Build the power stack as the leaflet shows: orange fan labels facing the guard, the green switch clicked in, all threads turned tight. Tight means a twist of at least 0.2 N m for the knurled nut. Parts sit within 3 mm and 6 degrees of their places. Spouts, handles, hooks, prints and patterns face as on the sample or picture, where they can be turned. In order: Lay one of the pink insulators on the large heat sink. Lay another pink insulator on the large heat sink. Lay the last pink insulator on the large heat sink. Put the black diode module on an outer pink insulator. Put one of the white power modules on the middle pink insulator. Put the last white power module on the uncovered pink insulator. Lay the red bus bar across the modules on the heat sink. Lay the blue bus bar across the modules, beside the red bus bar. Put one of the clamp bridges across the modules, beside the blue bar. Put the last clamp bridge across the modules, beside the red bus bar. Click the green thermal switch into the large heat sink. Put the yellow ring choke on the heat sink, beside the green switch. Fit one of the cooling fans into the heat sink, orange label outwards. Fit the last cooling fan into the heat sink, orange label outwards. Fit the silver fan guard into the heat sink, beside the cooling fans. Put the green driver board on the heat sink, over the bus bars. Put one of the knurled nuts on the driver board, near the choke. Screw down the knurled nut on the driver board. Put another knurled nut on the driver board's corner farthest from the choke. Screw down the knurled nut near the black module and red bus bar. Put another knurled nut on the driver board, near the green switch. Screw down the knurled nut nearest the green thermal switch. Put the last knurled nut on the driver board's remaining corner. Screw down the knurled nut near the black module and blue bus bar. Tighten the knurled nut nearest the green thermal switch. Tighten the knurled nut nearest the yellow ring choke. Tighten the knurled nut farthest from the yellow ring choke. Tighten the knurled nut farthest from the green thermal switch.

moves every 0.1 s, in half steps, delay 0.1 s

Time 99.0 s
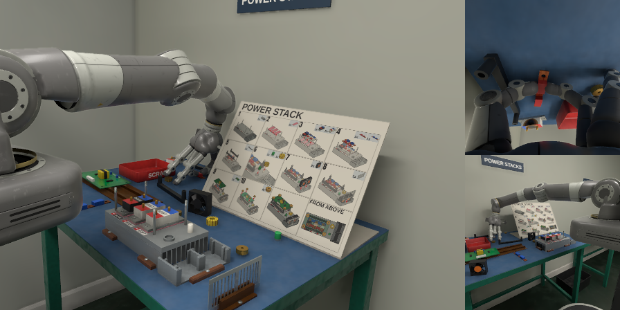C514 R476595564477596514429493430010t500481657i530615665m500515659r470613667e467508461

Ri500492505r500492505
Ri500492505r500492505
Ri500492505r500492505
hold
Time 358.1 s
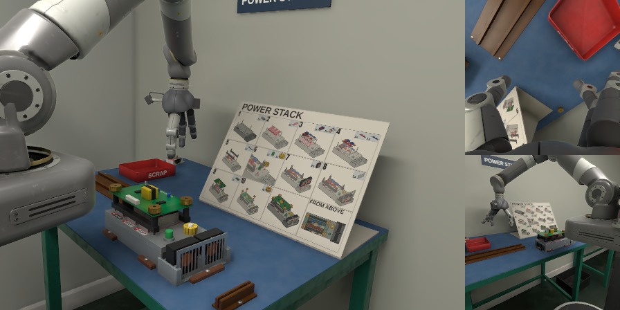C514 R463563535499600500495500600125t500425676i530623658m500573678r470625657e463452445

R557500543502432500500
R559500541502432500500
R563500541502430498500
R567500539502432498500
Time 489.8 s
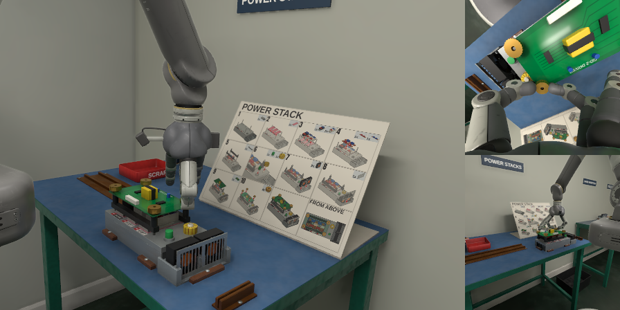C514 R479571436500600500484500599019t500477657i530619662m500519659r470619662e441427385

R500498500500596500500i500492506m500489495r500492506
R500498498500606500500i500492505r500492505
R500500498500606500500i500492505r500492505e488498510
R500500500500604500500i500492505r500492505
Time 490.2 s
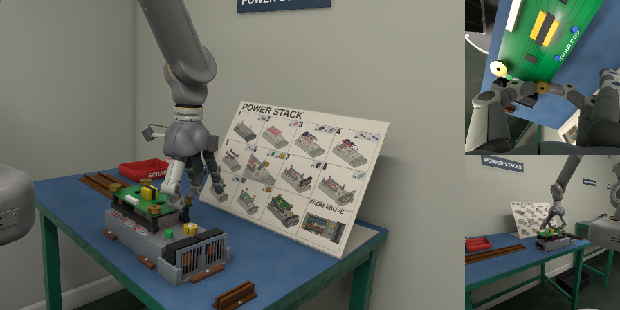C514 R479571436500600500554500584018t500478657i530609669m500520660r470609669e438426389

R500498500500606500500i500492505r500492505
R500498498500606500500r500492504
R500500498500604500500r500493503
R498500498500606498500i500499500r500494502
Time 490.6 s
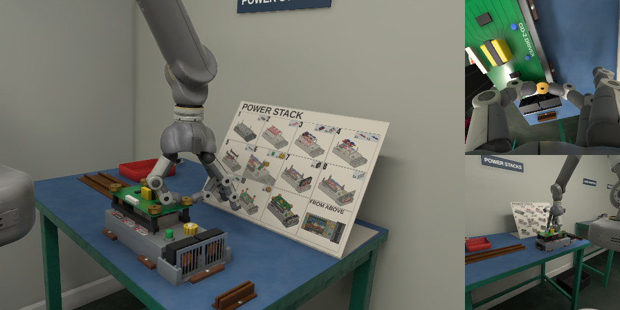C514 R479571436500600500598500518018t500478657i530600674m500520660r470599674e435426392

R498498500500606498500t500505498m500491496r500497501
R498498500500606500500t500502499m500496499r500501500
R498500498500602500500t500499500i500501500m500501500r500504499
R500500500500568500500t500498500m500502500r500503499
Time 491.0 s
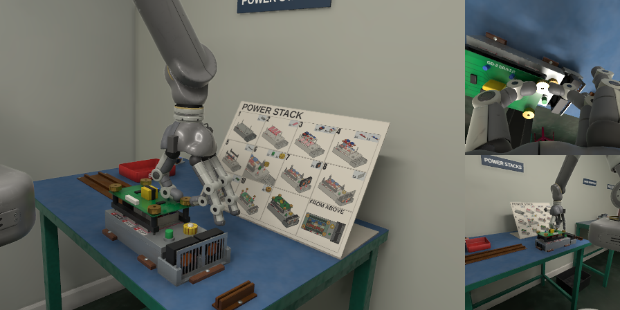C514 R479571436500600500580500439019t500477657i530600674m500520660r470597675e431426396

R500500500500524500500t500497500m500503500
Rt500497500m500503499
Rt500497500
Rt500498500i500503498r500503498
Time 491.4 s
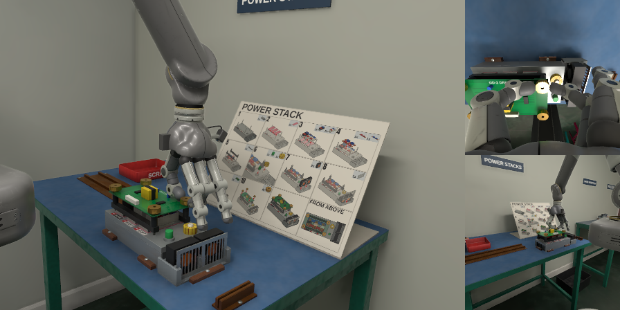C514 R479571436500600500565500424025t500475657i530601674m500523660r470599675e430426397

R500500500500500500500i500512492m500501500r500514492
R500500500500498500500i500513491r500519488
R498500500500468500500i500515490r500519488
R498500500500430500500i500514490r500513490
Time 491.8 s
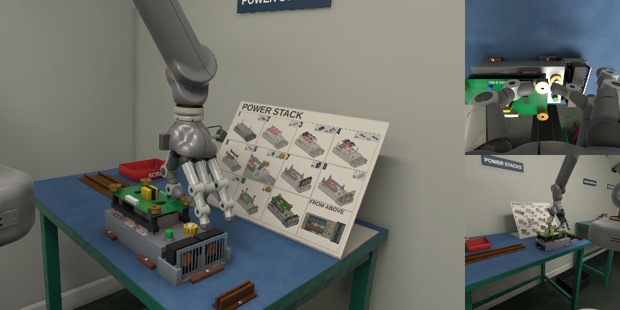C514 R479571436500600500569500427028t500473657i530611667m500525660r470613666e431426396

R498500498500412500500
R500500500500408500500t500500501i500505496r500504497
R500500500500408500500i500503497
R500500500500410500500r500501499
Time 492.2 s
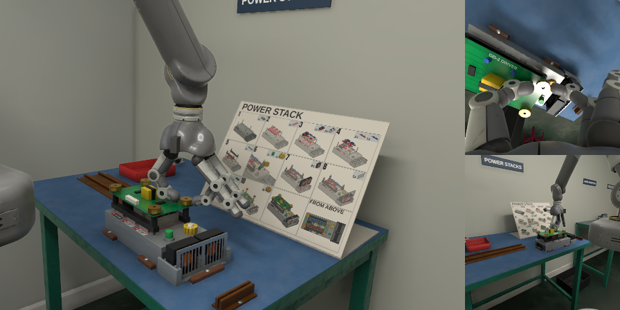C514 R479571436500600500599500487028t500473658i530622659m500525660r470624658e433426393

R500500500500410500500i500502498
R500498500500410500500t500503500m500498501r500501499e518500480
R500500500500410500500t500510500m500490501
R500500498500412502500t500504498i500499501m500494497r500499501
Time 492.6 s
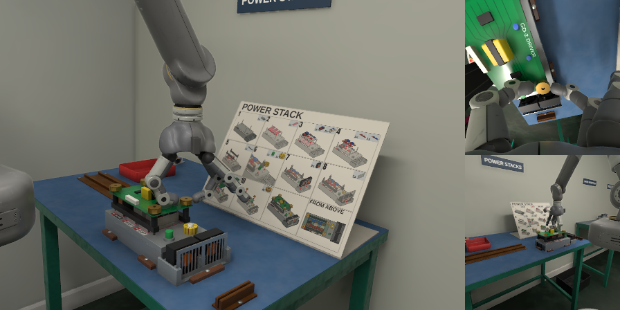C514 R479571436501600500584499554026t500474658i530624657m500524660r470624657e437426389

R500500500500442502500t500510495i500494505m500483491r500493506
R500500500500478500500t500516489i500493506m500473481
Rt500519488i500492506m500470479r500492506
Rt500520489i500492506m500469480r500492506
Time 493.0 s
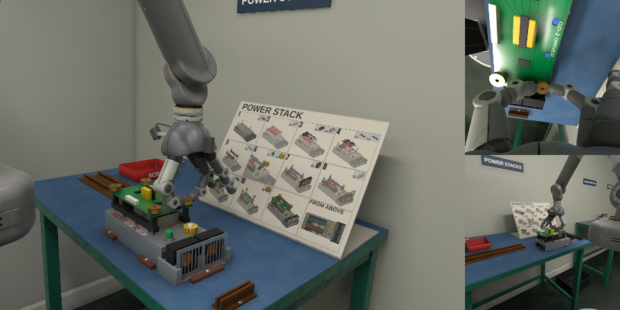C514 R479572436500600500559500581017t500479656i530619662m500519659r470619662e438426388

Ri500492506r500492506
Ri500492505r500492505
Ri500492505r500492505
R500496500i500492505r500492505
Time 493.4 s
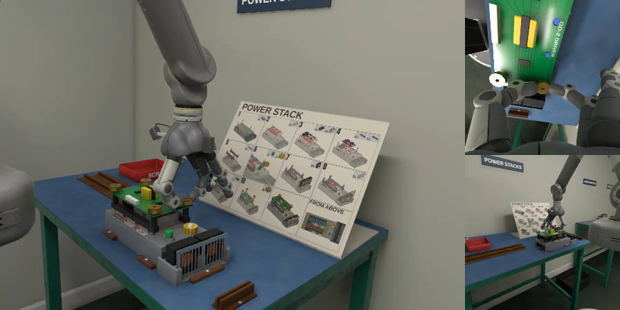C514 R479572436500600500560500580016t500480657i530609669m500519659r470609669e438426388

Ri500492505r500492505
Ri500492505r500492505
hold
hold
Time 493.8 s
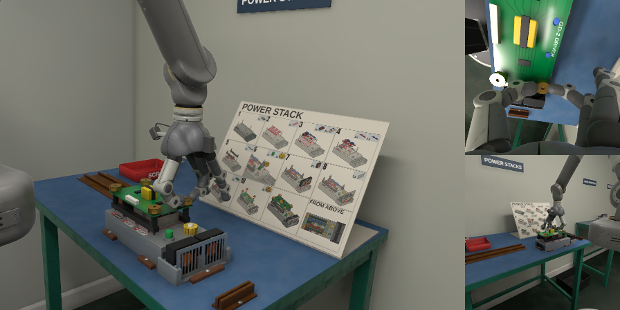C514 R479571436500600500560500580016t500480657i530600674m500519659r470600674e438426388

R500496500500510500500
R500496500500532500500
R500496500500550500500i500500499r500501499
R500496500500556500500
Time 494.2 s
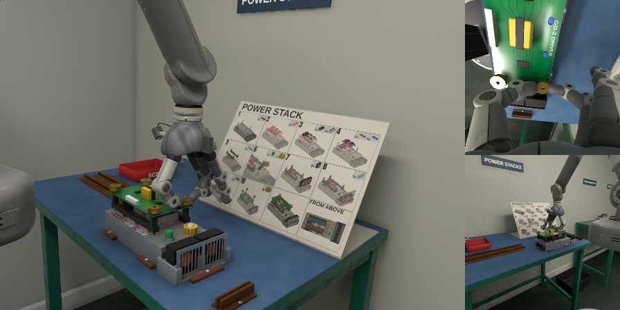C514 R479571436500600500572500569016t500480657i530598676m500519659r470598676e437426389

R500496500500556500500i500499500r500500499
R500496500500554498500i500497501r500498500
R500496500500554498500r500497501
R500496500500556500500
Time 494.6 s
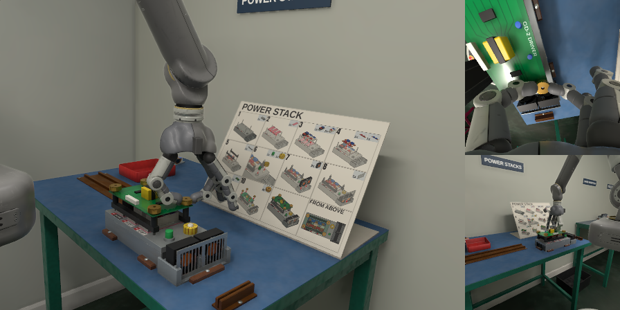C514 R479571436500600499595500532016t500480657i530596676m500520659r470597675e435426392

R500496500500556500500
R500496500500556500500
R500496500500556500500
R500496500500556500500
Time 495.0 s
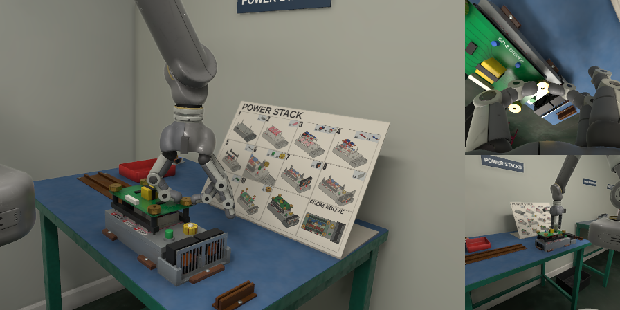C514 R479571436500600499599500489016t500480657i530595676m500520659r470595676e433426394

R500496500500554498500
R500496500500556498500
R500496498500556500500t500518489m500470480r500499500
R500496498500556500500
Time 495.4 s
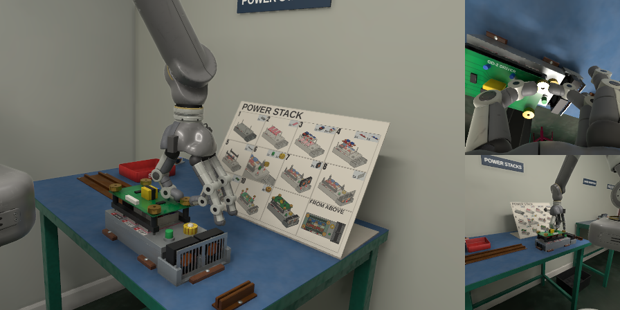C514 R479571436500600500586500448016t500480657i530595676m500520659r470595676e431426396

R500496498500548500500
R498496498500524500500
hold
hold
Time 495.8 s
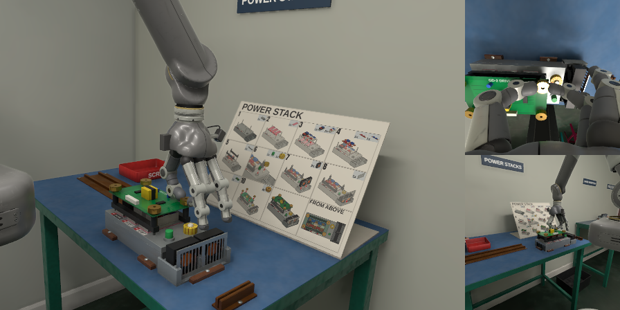C514 R479571436500600500569500427016t500480657i530595676m500520659r470594676e430426397

R500500500
hold
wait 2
Rt500513493m500478488
Rt500504498m500492497
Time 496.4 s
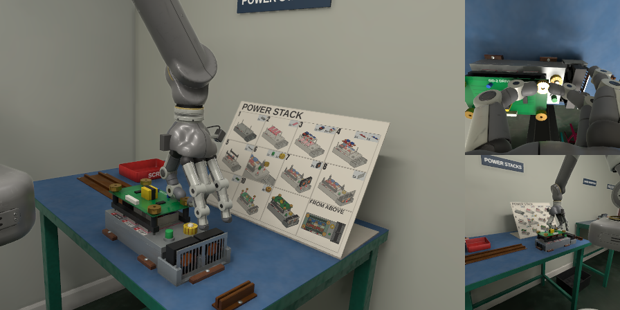C514 R479571436500600500569500428018t500479657i530595676m500520660r470594676e431426397

Rt500499500m500500501
Rt500498500m500501500
Rt500497499m500502499
Rt500497499m500503499
Rt500497500i500502499r500502499
Rm500502500
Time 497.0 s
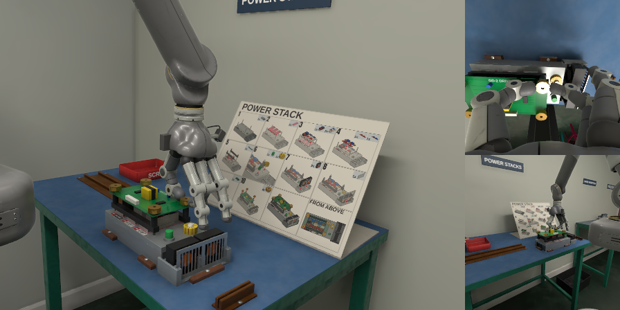C514 R479571436500600500569500428024t500476656i530595676m500523660r470594676e431426397

Rt500498501i500514493r500513493
Ri500520488r500520489
Ri500519488
Ri500514490r500516489
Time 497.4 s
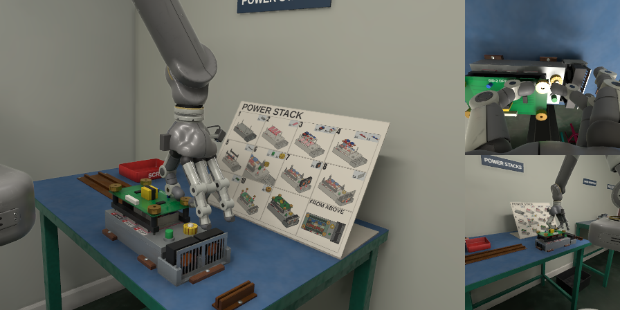C514 R479571436500600500569500428027t500474657i530610668m500524660r470610668e431426397

Ri500509494
Rt500499501i500505496
hold
Ri500500499
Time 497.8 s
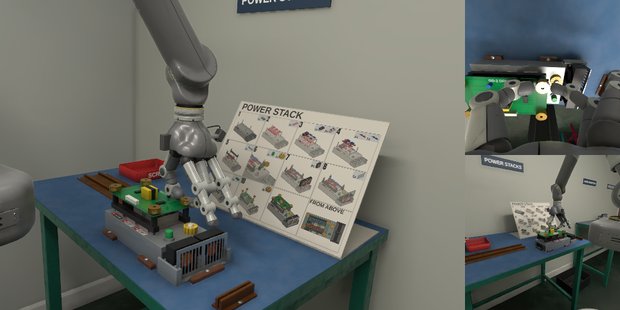C514 R479571436500600500569500428028t500473657i530621660m500524660r470621660e431426397

R498502500500502500500i500505496
Ri500505496
R500502500i500505496
Ri500503497
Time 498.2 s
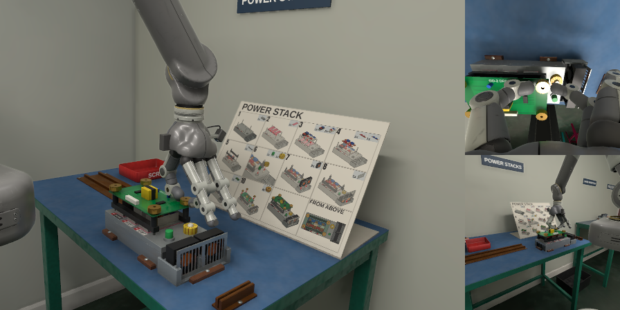C514 R479571436499600500568500427028t500473658i530621660m500524660r470621660e431426397

Rt500500501i500503497r500503497
Rt500505500m500491500
R500500500m500490500r500503498
Rt500505500m500495500
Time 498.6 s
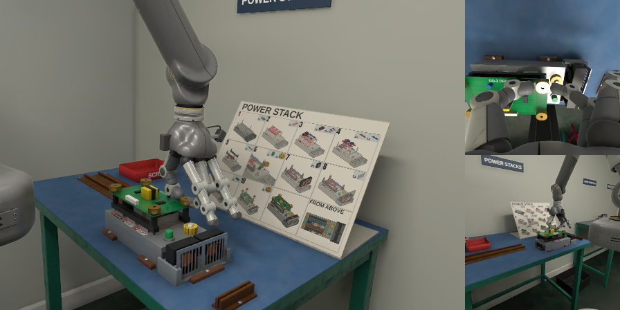C514 R479571436499600500568500427023t500475658i530621660m500521660r470624657e431426397

Rt500499500m500499499
Rt500507496i500502499m500486492r500497503
Rt500515491i500498502m500473484r500494506
Rt500520488i500494505m500467477r500491508
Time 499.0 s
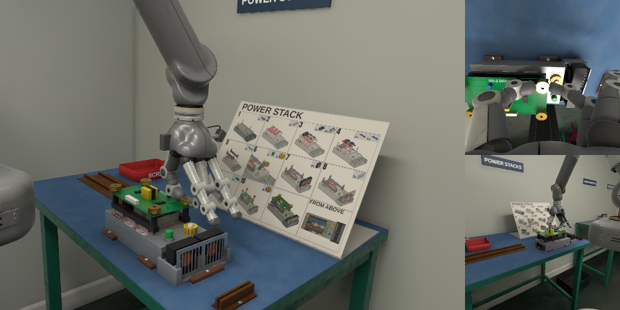C514 R479571436500600500568500427019t500477657i530621660m500519660r470624658e431426397

Ri500492506m500468478r500492507
Rt500520488i500492506m500467478r500492506
Rt500520489i500493505r500492506
Ri500492505r500494504
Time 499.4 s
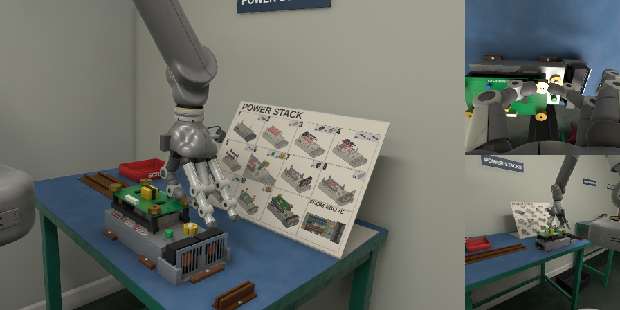C514 R479572436500600500569500427017t500479657i530613667m500519659r470612667e431426397

Ri500492505
hold
R498498500500516500500t500519489i500494503m500468479r500502499
R498498500500538500500
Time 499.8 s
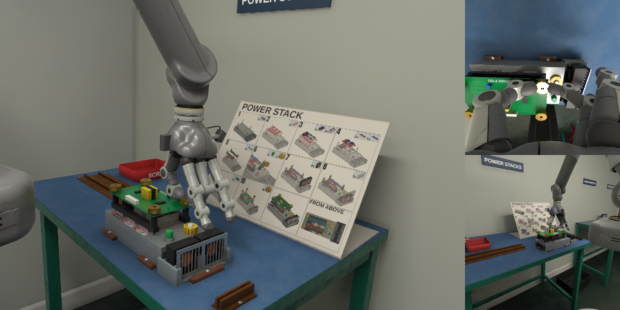C514 R479572436500600500567500426017t500479657i530605672m500519659r470604673e430426397

R498498500500552500500i500495502
R500498500500558498500t500518489i500495502
R500498500500544498500i500495502m500468479
R498498500500520500500
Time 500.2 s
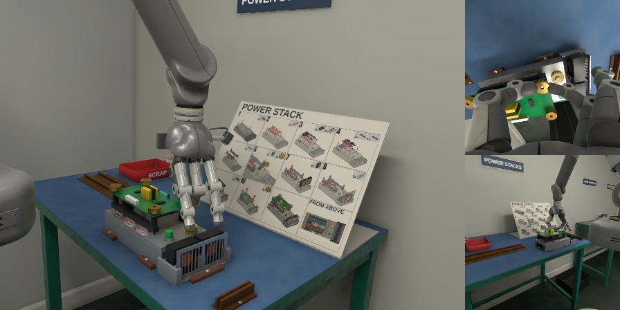C514 R479571436500600500536500407017t500479657i530598675m500519660r470607671e428426399

hold
hold
Rt500513493m500476487
Rt500504498m500492497r500501500
Rt500499500m500500501
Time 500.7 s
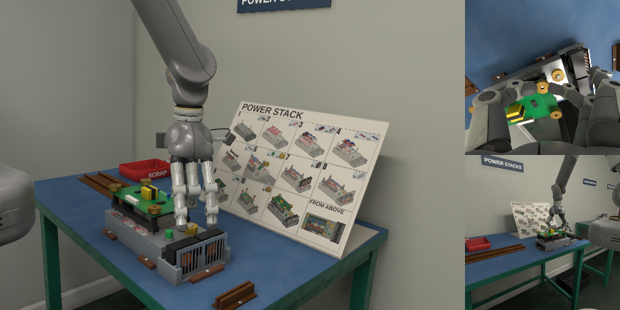C514 R479571436500600500532500405018t500478657i530596676m500519660r470607671e428426399

Rt500498500m500501500
R500500500t500497499m500502499r500500501
Rt500496500m500503499r500498501
Rt500496500r500499501
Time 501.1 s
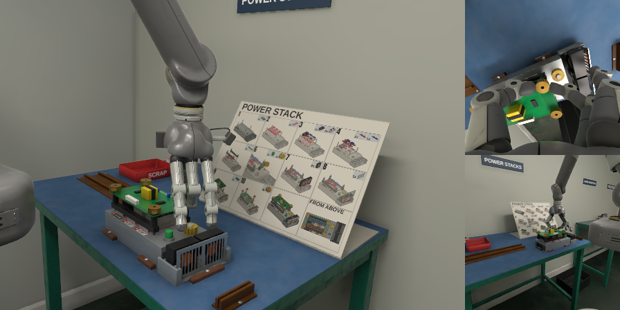C514 R479571436500600500531500405024t500475657i530596676m500522660r470605672e428426399

Rt500498500
Ri500511494m500502500r500508495
Ri500517491m500501500r500514491
Rt500500501i500517490r500510493
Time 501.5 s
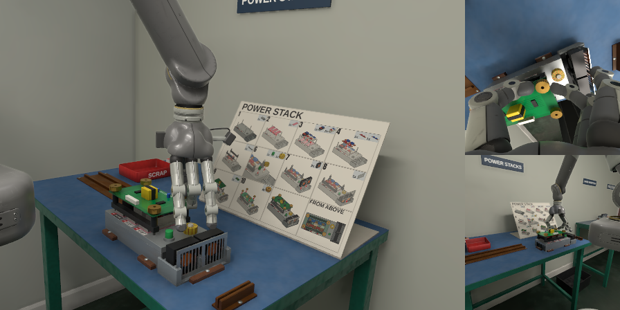C514 R479571436500600500531500405028t500473657i530605671m500525660r470609670e428426399

Ri500515490r500513490
Ri500513490
Ri500510492r500509493
Ri500506495r500505495
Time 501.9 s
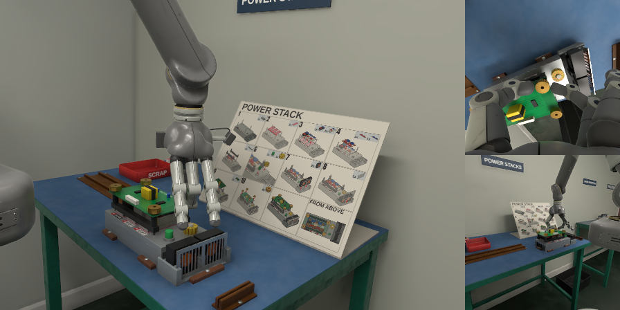C514 R479571436500600500531500405028t500473658i530622659m500525660r470621661e428426399

R500498500r500504496
R500492500r500505496
R500480500t500499500m500502500r500505496
R498462500500494500500r500504496
